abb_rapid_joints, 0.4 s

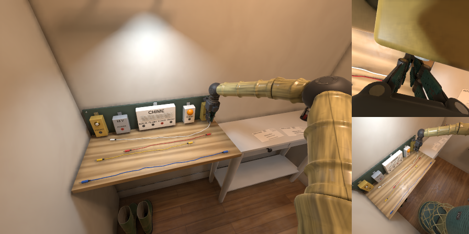R joints 114 49 47 80 -71 -66 22, 867 -463 64, 9 0 -100, 0 -100 0, 11. Torso joints 641. Camera 135 -23 638, 80 -21 -56, -25 -97 0
MoveAbsJ [114.4,48.8,46.8,79.7,-70.9,-65.5,21.9], vmax, fine, tool0;
g_MoveTo 10.6;
Set_torso [641.2];

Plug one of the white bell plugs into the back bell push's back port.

MoveAbsJ [113.5,48.3,47.8,78.4,-71.3,-65.3,21.6], vmax, fine, tool0;
g_MoveTo 0.3;
